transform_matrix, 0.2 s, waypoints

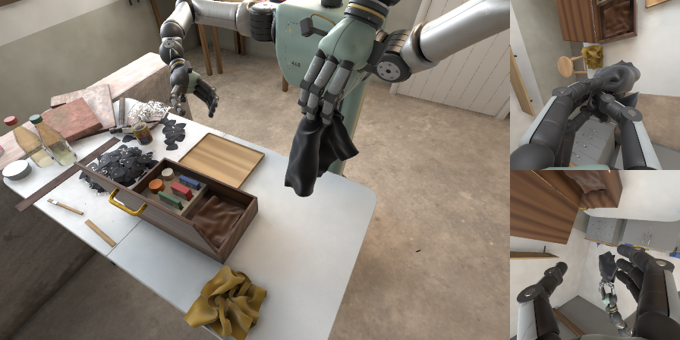R 498 -145 272, 38 87 -33, -91 28 -30, 76, tips 0 -53 145, 23 41 147, 0 41 147, -23 41 147. L 521 238 439, 50 -9 -86, -86 5 -50, 0, tips 0 6 145, 23 2 145, 0 -11 148, -23 4 144. Base. Camera 885 418 729, -49 -46 -74, -64 77 -4
right matrix: 0.171 -0.911 0.375 0.498 -0.416 0.279 0.866 -0.145 -0.893 -0.304 -0.331 0.272; gripper: 0.076; thumb: 0.000 -0.053 0.145; index: 0.023 0.041 0.147; middle: 0.000 0.041 0.147; ring: -0.023 0.041 0.147
left matrix: -0.090 -0.862 0.499 0.521 -0.994 0.050 -0.094 0.238 0.056 -0.505 -0.861 0.439; gripper: 0.000; thumb: 0.000 0.006 0.145; index: 0.023 0.002 0.145; middle: 0.000 -0.011 0.148; ring: -0.023 0.004 0.144
base: 0.000 0.000 0.000

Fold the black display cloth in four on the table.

right matrix: 0.213 -0.872 0.440 0.496 -0.344 0.355 0.870 -0.121 -0.915 -0.336 -0.224 0.273; gripper: 0.057; thumb: 0.000 -0.043 0.145; index: 0.023 0.029 0.147; middle: 0.000 0.030 0.147; ring: -0.023 0.029 0.147
left matrix: -0.074 -0.858 0.509 0.526 -0.995 0.027 -0.099 0.232 0.072 -0.513 -0.855 0.454; thumb: 0.000 -0.006 0.140; index: 0.023 0.004 0.144; middle: 0.000 0.000 0.144; ring: -0.023 0.005 0.144
